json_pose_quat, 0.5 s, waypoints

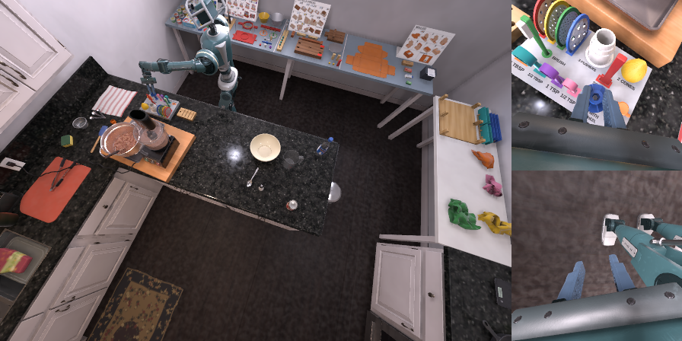R 3 -334 478, -8 26 -96, -21 94 28, 40. L 573 379 1022, -14 63 -77, 98 21 0, 21. Base. Camera -513 1388 2273, 3 -33 -94, -99 -16 2
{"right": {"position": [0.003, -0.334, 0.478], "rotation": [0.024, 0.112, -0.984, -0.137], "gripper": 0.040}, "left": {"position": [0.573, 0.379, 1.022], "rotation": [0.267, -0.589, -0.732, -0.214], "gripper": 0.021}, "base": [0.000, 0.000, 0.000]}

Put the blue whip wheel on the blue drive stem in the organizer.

{"right": {"position": [0.003, -0.335, 0.478]}, "left": {"position": [0.572, 0.379, 1.005], "gripper": 0.012}}
